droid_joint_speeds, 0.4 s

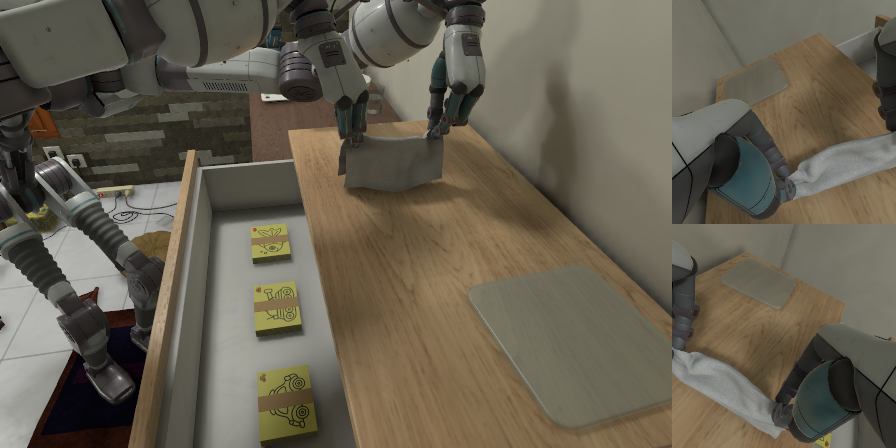R joints 146 -2 -89 74 78 -101 117, 787 248 1060, 2 21 -98, 75 -65 -13, 0, tips 22 48 152, 25 67 154, 9 56 79. L joints 119 38 -38 60 79 -102 -21, 895 370 1060, -20 -4 -98, -75 65 13, 0, tips 23 -50 151, 25 -69 153, 9 -56 79. Torso joints 271. Camera 1126 -306 1377, -44 65 -62, 83 56 1

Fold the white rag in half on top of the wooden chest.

[0.06, -0.01, -0.01, -0.04, 0.26, 0.08, 0.03, 1.00, 0.002, 0.012, -0.006, 0.003, -0.012, -0.007, 0.000, 0.000, 0.000, 0.08, 0.00, -0.09, -0.05, -0.05, -0.19, 0.01, 1.00, 0.000, 0.000, 0.000, 0.000, 0.000, 0.000, 0.000, 0.000, 0.000, -0.003]
